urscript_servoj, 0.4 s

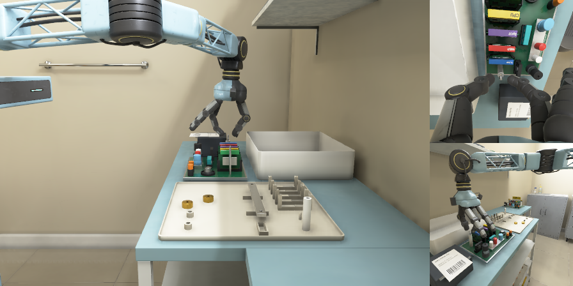R joints 11 86 83 83 98 -84 64, 732 367 117, -4 0 -100, -99 -12 4, 26, tips 0 -26 176, 30 122 159, 0 23 178, -30 123 158. Torso joints 589. Camera 830 -856 321, -12 97 -20, 99 12 0
servoj([0.1948, 1.4964, 1.4498, 1.4504, 1.7029, -1.4721, 1.1220])
rq_move(212)
set_thumb([0.000, -0.026, 0.176])
set_index([0.030, 0.122, 0.159])
set_middle([0.000, 0.023, 0.178])
set_ring([-0.030, 0.123, 0.158])
set_torso([0.589])

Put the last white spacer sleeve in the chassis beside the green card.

servoj([0.2926, 1.4776, 1.4779, 1.4661, 1.7171, -1.5057, 1.0421])
rq_move(211)
set_thumb([0.000, -0.027, 0.176])
set_index([0.030, 0.125, 0.157])
set_ring([-0.030, 0.124, 0.157])
